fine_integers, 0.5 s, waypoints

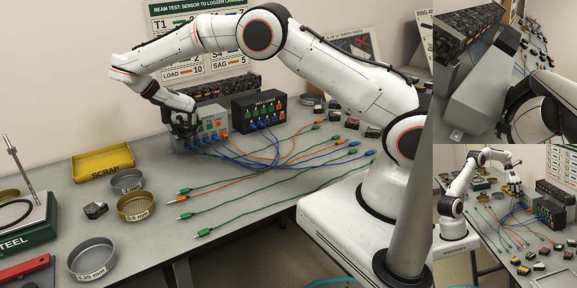R 633 303 90, 4 0 -100, -10 -99 0, 10, tips 20 52 176, 34 85 178, 9 83 177, -14 57 87, -31 56 80. Base. Camera -234 552 539, 80 -34 -49, -44 -90 -9
63255,30312,9006,-31368,1575,-622,1008,2032,5242,17557,3378,8487,17806,877,8272,17673,-1420,5750,8698,-3055,5614,7982,0,0,0

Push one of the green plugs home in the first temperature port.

63041,30171,10348,-31371,1371,-706,2050,2129,4574,17693,3364,8754,17787,890,8697,17809,-1416,5721,9283,-2995,5608,8398,-14,-6,0
